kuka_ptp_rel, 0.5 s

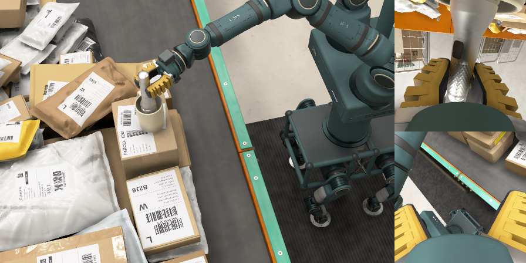R joints -4 -1 -1 102 26 63 128, 481 -142 488, 28 68 -67, 74 -60 -31, 87. L joints -45 69 -82 66 -34 10 84, 825 202 452, 86 49 -12, -49 87 0, 26. Torso joints 97. Camera 866 1208 1679, -10 -56 -82, -98 22 -3

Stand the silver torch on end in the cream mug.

L: PTP_REL {A1 -0.18, A2 7.70, A3 -5.22, A4 4.07, A5 3.43, A6 -4.95, A7 5.66}
L: GRIP(5.6)
